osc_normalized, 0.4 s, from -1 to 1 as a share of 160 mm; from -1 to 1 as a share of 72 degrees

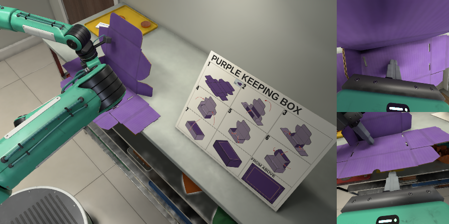R 472 9 -20, 87 -1 -49, 0 -100 1, 0. L 628 81 17, 16 -27 -95, -33 -92 20, 0. Base. Camera 267 -668 802, 43 45 -78, 72 -69 0

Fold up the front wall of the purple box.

[0.097, -0.007, 0.292, 0.003, 0.025, 0.000, 1.00, 0.000, 0.000, 0.000, 0.000, 0.000, 0.000, 1.00, 0.000, 0.000, 0.000]
